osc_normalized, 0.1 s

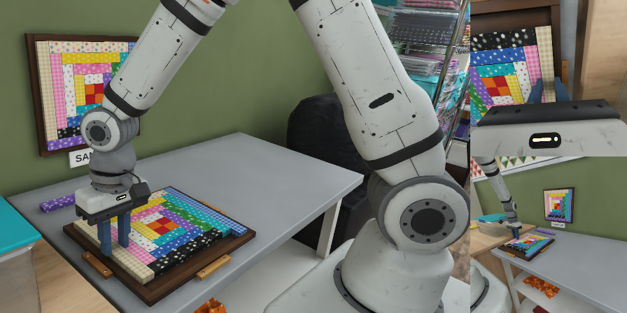R 451 255 32, 1 0 -100, -7 100 0, 24. Base. Camera -43 513 434, 61 -70 -37, -72 -69 9

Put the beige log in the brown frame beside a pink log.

[0.000, 0.000, 0.000, 0.000, 0.000, 0.000, 0.29, 0.000, 0.000, 0.000]
